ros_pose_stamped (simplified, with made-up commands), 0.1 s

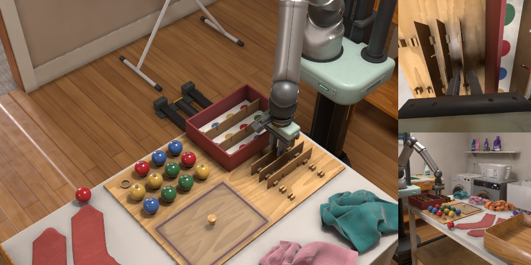R 462 210 51, 0 0 -100, 0 -100 0, 18. Base. Camera 1362 920 1275, -45 -53 -72, -76 65 -1
pose: {position: {x: 0.4623, y: 0.2105, z: 0.0511}, orientation: {x: -1.000, y: -0.001, z: 0.001, w: 0.001}}
gripper: {position: 0.0181}
base: {forward: 0.0000, left: 0.0000, turn_left: 0.000}

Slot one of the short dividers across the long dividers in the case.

pose: {position: {x: 0.4624, y: 0.2105, z: 0.0508}, orientation: {x: -1.000, y: -0.001, z: 0.000, w: 0.000}}
gripper: {position: 0.0001}
